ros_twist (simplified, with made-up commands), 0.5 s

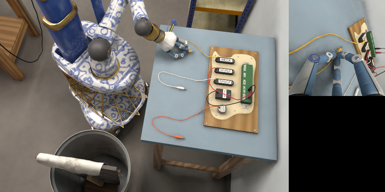R 399 231 16, 65 41 -64, 74 -55 39, 3, tips 0 -10 145, 7 4 145, -8 6 146. Base. Camera 707 -436 1163, -26 29 -92, 80 60 -3

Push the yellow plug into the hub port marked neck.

twist: {linear: {x: 0.004, y: -0.001, z: 0.033}, angular: {x: -0.04, y: -0.03, z: 0.04}}
gripper: {position: 0.001}
thumb: {thumb_x: 0.000, thumb_y: 0.000, thumb_z: 0.000}
index: {index_x: 0.000, index_y: 0.000, index_z: 0.000}
middle: {middle_x: 0.000, middle_y: 0.000, middle_z: 0.000}
cmd_vel: {linear: {x: 0.000, y: 0.000}, angular: {z: 0.000}}
